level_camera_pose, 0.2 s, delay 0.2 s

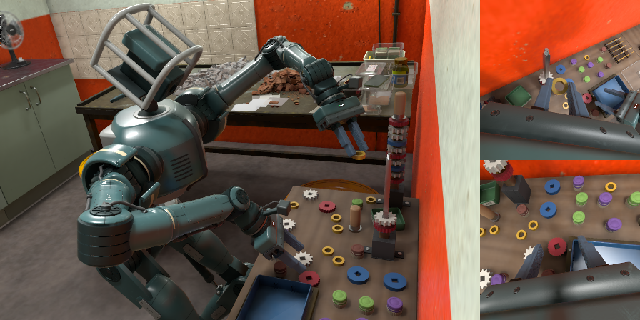R 62 645 731, 65 76 -4, -7 1 -100, 63. L 225 451 864, 32 74 -59, -88 0 -48, 27. Base. Camera 741, -5 46 89, 99 12 0
R515661433565576496493501400063 L556613466532574441412500452027 B500500500

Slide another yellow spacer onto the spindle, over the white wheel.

L570606458536574443415500447023
